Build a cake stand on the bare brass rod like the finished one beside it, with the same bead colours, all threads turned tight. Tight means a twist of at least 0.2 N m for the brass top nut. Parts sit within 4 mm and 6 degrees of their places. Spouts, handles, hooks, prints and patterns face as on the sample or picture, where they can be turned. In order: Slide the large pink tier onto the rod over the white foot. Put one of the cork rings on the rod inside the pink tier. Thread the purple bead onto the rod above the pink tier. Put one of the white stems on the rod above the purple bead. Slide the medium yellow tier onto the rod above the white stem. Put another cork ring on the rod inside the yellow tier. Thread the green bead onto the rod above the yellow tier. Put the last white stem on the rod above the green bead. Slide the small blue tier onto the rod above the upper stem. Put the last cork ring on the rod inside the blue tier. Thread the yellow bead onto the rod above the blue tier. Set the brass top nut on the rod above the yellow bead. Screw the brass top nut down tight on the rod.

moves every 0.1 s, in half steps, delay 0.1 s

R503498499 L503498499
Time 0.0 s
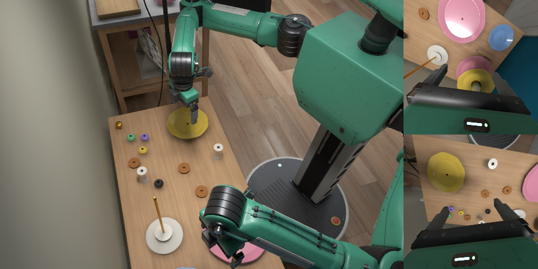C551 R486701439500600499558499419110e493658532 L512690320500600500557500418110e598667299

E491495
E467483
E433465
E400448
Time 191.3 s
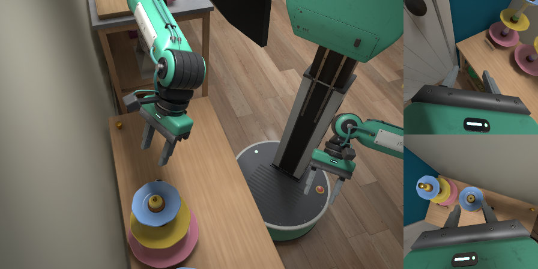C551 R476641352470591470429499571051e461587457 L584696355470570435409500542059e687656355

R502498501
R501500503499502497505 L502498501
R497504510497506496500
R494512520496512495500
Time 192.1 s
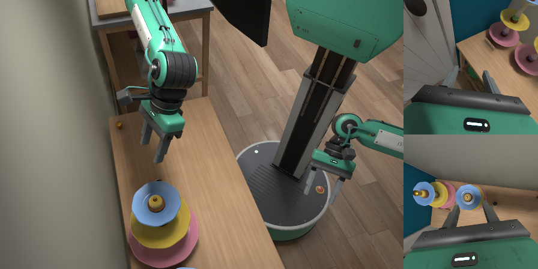C551 R472647359472592472446509584056e459590463 L584696355470570435409500542059e687656355

R469556569488554480500
R469558572490556481500
R470558570490558479500
R469558569490558479500
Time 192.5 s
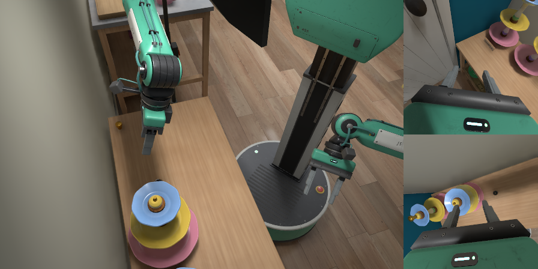C551 R465660374475594476487522597056e456599476 L584696355470570435409500542059e687656355

R470558570491558482500
R470558570490558484500e498522555
R470558570491558482500
R470558570493558483500
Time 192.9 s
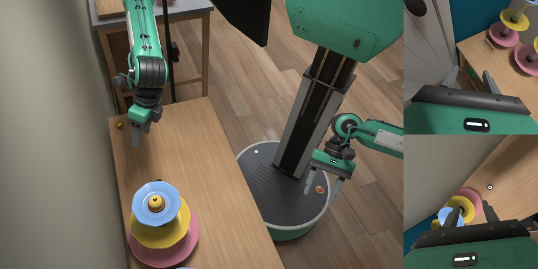C551 R457675391480596480539527588056e455606494 L584696355470570435409500542059e687656355

R469558569494558486500
R469556569494558486500
R470556570494558486500
R470556570494560486500
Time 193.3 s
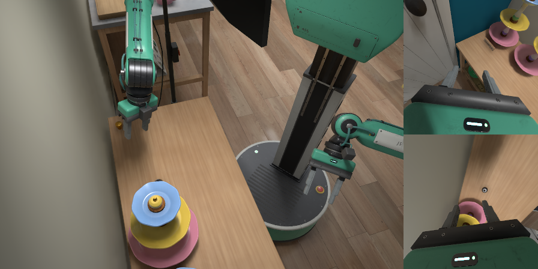C551 R449688406483597484576523561056e456611506 L584696355470570435409500542059e687656355

R471556568496560487500
R470556568496560487500
R469556569497560487500e508508533
R470556570497560487500e507508526
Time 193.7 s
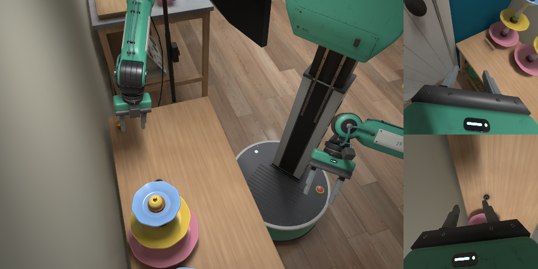C551 R442701421488598488597515519056e458613515 L584696355470570435409500542059e687656355

R471556568498560490500e508510524
R471556568498560490500e509512522
R469556569498558490500e508512520
R469556569500560491500
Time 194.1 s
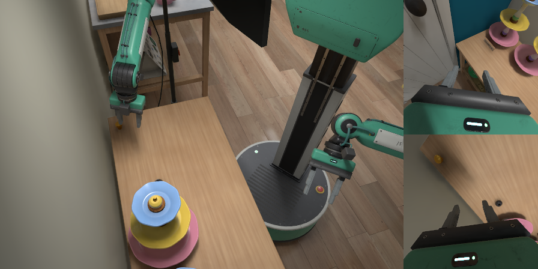C551 R436712434491599491598507479056e460615519 L584696355470570435409500542059e687656355

R471554568502560492500
R471554568502560492500
R470554568501560494500
R470554568501560494500
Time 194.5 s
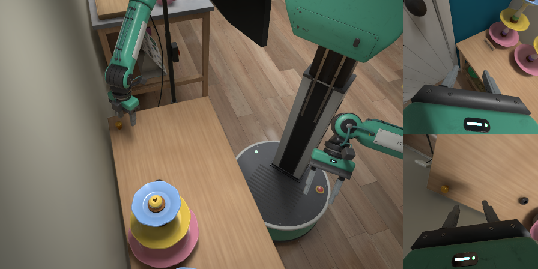C551 R429725449495600495578501438056e461618523 L584696355470570435409500542059e687656355

R470554566503558495500
R472550562505556496500
R478540552504546497500
R483530541503536499500
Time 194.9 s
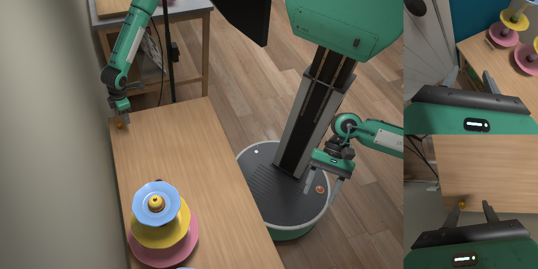C551 R422738462499600499545499411056e463623523 L583696355470570435409500542059e687656355

R491520527501524498500e501508489
R494510515501514498500
R499502506
hold
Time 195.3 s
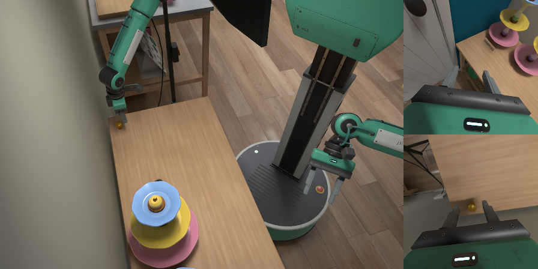C551 R419742468501600500529500404056e464625522 L584696355470570435409500542059e687656355

R502496501
hold
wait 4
R505496498
hold
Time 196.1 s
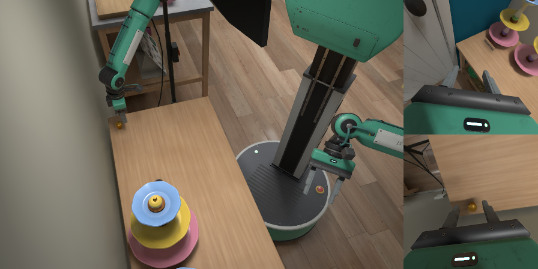C551 R419742468501600500530500405056e464625522 L583696355470570435409500542059e687656355

hold
R498502499
R493510496
R488520494499500502500
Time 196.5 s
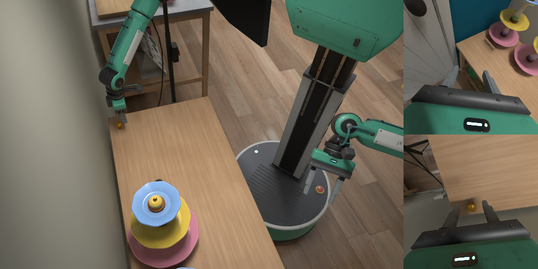C551 R419743467501600500530500405056e464625522 L584696355470570435409500542059e687656355

R481526493
R481532493
R483532493
R488526496
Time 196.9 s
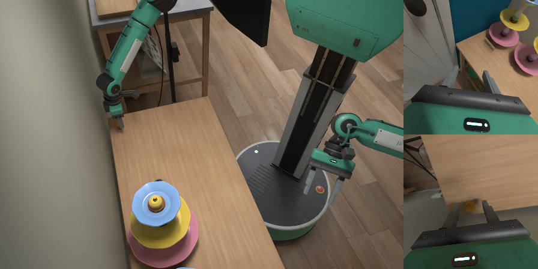C551 R415750466500600500530499405056e465631515 L583696355470570435409500542059e687656355

R492518498
R496512498
R501506498
R502500501
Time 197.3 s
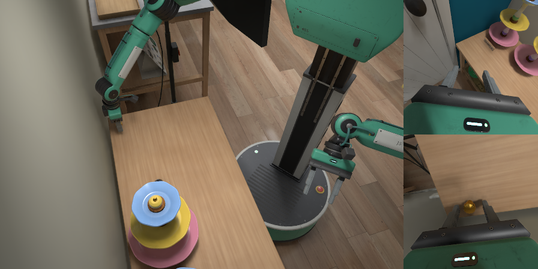C551 R413754465500600500530499404056e467636510 L583696355470570435409500542059e687656355

hold
R502496501500500500460
R502496501500500500460
R503498499500500500460
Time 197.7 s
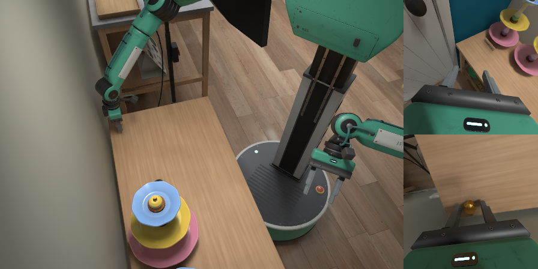C551 R413754465500600500530500404028e467637510 L584696355470570435409500542059e687656355

R503498499502500501472
hold
hold
hold
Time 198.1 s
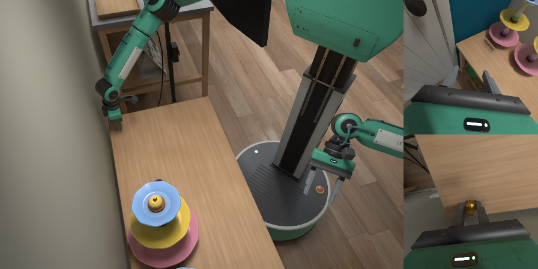C551 R413754465500600500529500404027e467637509 L584696355470570435409500542059e687656355

R506492501
R510486503
R511474506
R515464506
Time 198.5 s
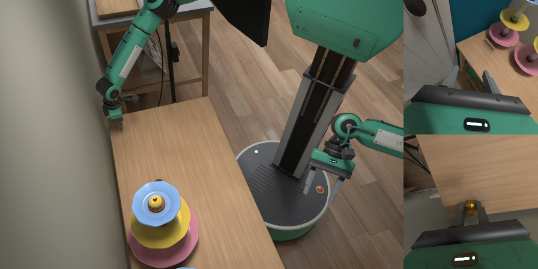C551 R414753466500600501530501405027e466636511 L583696355470570435409500542059e687656355

R523452503498498499500
R529442497498496499500
R531436484500490500500
R533434472501484498500
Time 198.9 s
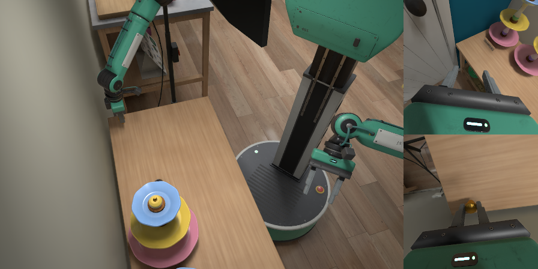C551 R418742465500600500532500405027e464628520 L583696355470570435409500542059e687656355

R532430456501480498500e487462507
R534426443500474500500
R534424434500470500500
R535426433501468498500
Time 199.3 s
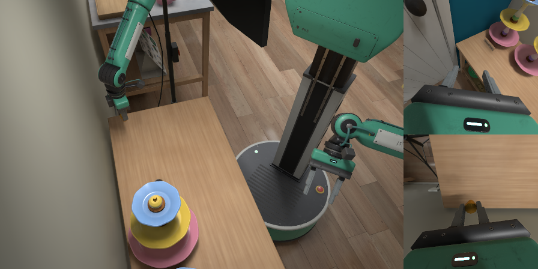C551 R425727455499600500548500413027e462619523 L583696355470570435409500542059e687656355

R535426433501468498500
R536426431500468500500
R535424428500468500500
R535424428498468499500
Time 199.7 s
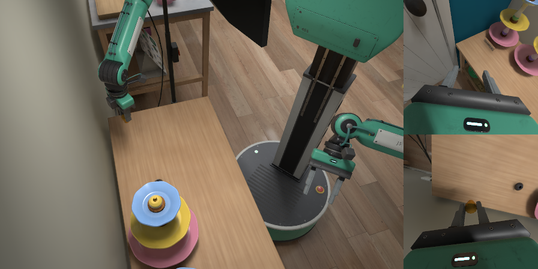C551 R433708438499600500571500429027e459615519 L583696355470570435409500542059e687656355

R535424428499468497500e488484462
R534424430501468498500
R534424430500468500500
R536426431500468500500
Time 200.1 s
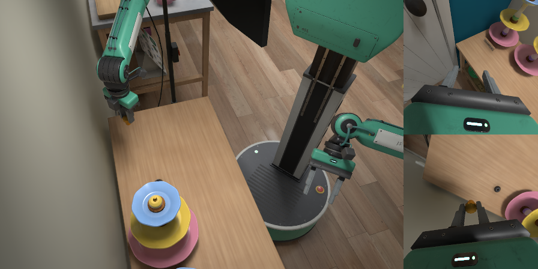C551 R439694424500600500584500446027e458612513 L584696355470570435409500542059e687656355

R536426431500468500500
R535430428500466500500
R537440424500466500500
R539452421500464500500e497490424
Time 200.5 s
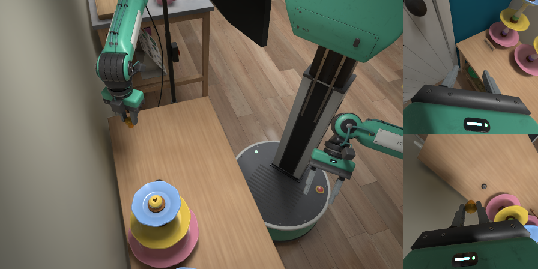C551 R447679408500600500595500469027e456610503 L584696355470570435409500542059e687656355

R541468416500460500500
R542480411500458500500
R543492408500458500500
R546500407500458500500
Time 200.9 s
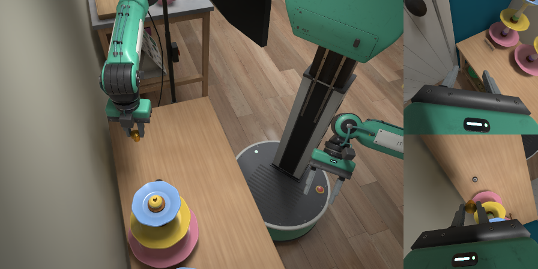C551 R457673387500600500600500503027e457610480 L584696355470570435409500542059e687656355

R547502405499456502500e525502400
R545500404499456502500e530496398
R545498404500456500500
R546500407500456500500
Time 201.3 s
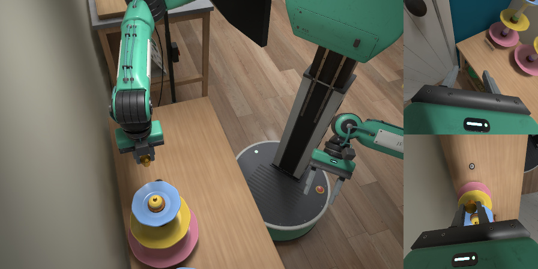C551 R465674368500600501595500532027e461610464 L584696355470570435409500542059e687656355

R543500408497456501500
R542500411497458501500
R536500426500464500500
R529498443500472500500
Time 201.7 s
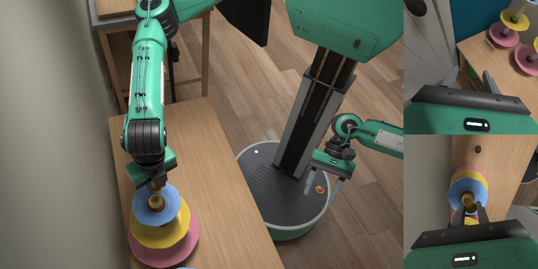C551 R475675348500600500579500561027e472610443 L584696355470570435409500542059e687656355

R520498461497482501500
R511496479497488501500
R504496493
hold
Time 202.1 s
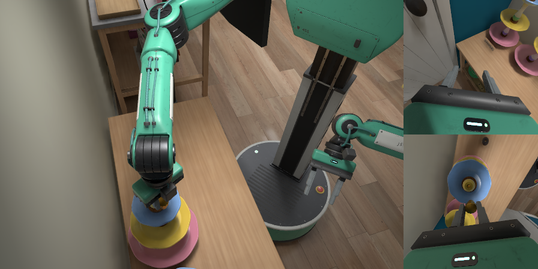C551 R479675340500600500570500571027e479610433 L584696355470570435409500542059e687656355

R501498503
hold
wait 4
R499498506
hold
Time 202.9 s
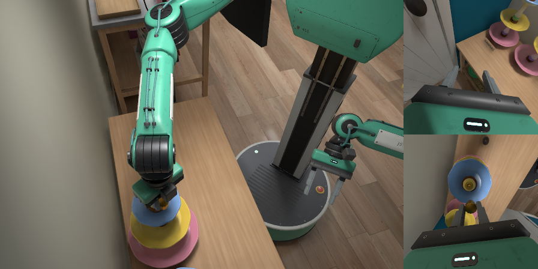C551 R479675339500600500571500571027e479610433 L584696355470570435409500542059e687656355

hold
hold
R495498509
R491500513
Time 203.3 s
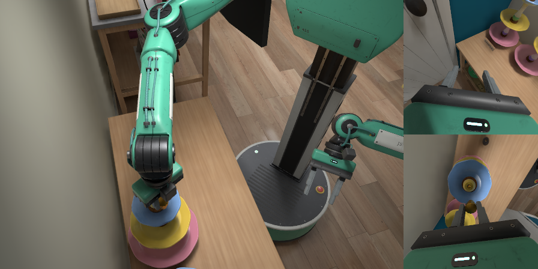C551 R478675340500600500571500571027e478610434 L584696355470570435409500542059e687656355

R484502523e489498512
R478504529e485496517
R477506531
R481510528
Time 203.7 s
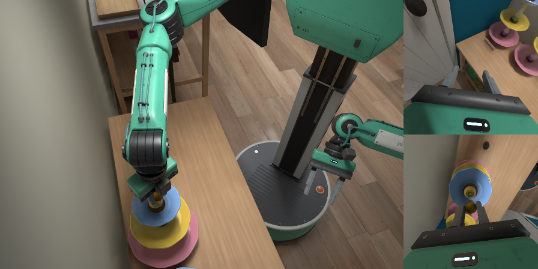C551 R474677345500600499571501571027e475610439 L584696355470570435409500542059e687656355

R488510519
R493510510
R500510504
R500508504502500501500
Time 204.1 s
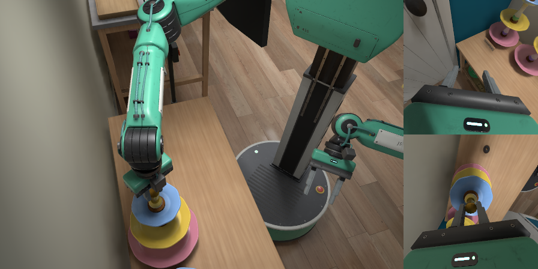C551 R472679347500600499571501571027e473611441 L584696355470570435409500542059e687656355

R500504504
R500500504
R500500504
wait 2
R500500504500516500500
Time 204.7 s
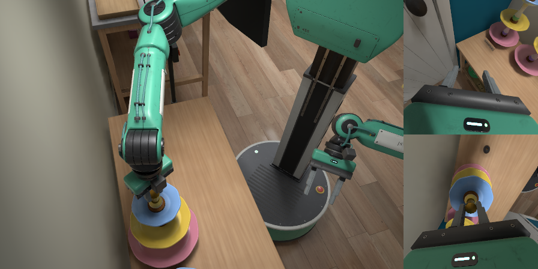C551 R472680347500600500570501571027e474612441 L584696355470570435409500542059e687656355

R503500504500544500500
R503500504500570500500
R503500504497584501500
R503500504497590501500
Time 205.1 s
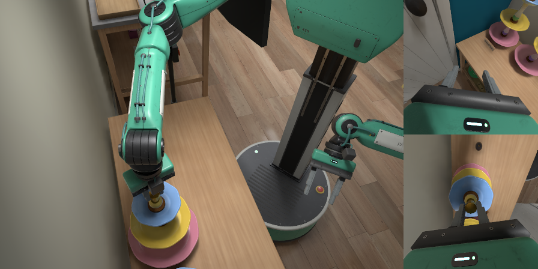C551 R472680347500600500592500539027e474613441 L584696355470570435409500542059e687656355

R503500504499592502500
R504500502498594504500
R504500502498594504500
R502498501498594504500
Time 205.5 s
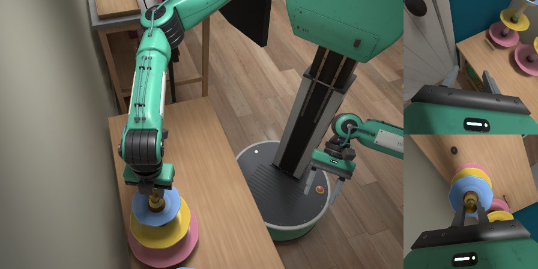C551 R473680347501600500596499471027e475616441 L584696355470570435409500542059e687656355

R502498501498592504500
R502500501498592504500
R502500501498592504500
R502498501500592504500
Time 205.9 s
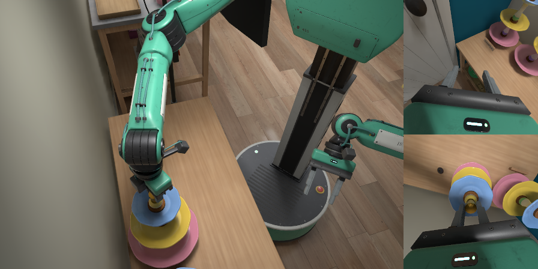C551 R473680347501600500554499416027e476619441 L584696355470570435409500542059e687656355

R502498501499592502500
R502500501499594502500
R502500501499592502500
R502500501499592502500
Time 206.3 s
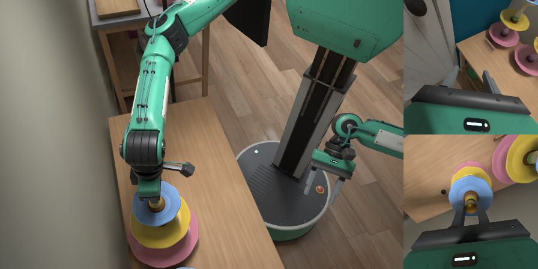C551 R473680347500600500487500401027e478623440 L584696355470570435409500542059e687656355

R502500501499592502500
R502500501498592504500
R502500501498590504500
R502498501496584503500
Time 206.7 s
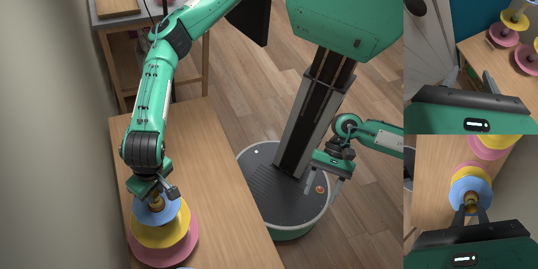C551 R472680347501600501432501426027e480625440 L584696355470570435409500542059e687656355

R502498501496574503500
R502500501496546503500
hold
R501500503498502504500
